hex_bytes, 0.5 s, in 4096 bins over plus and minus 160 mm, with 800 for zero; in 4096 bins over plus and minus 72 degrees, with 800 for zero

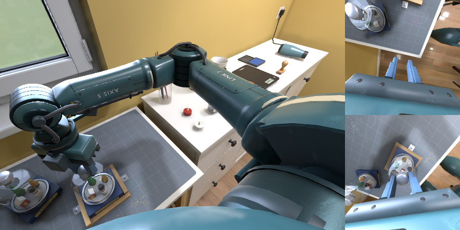R -222 378 195, -1 100 0, 99 1 -14, 33. L -396 333 12, 0 100 0, 64 0 -77, 26. Base. Camera 530, 0 69 72, 100 0 0

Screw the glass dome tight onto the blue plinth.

7FC8087FD802800931BB1800800800800800800C40800800800
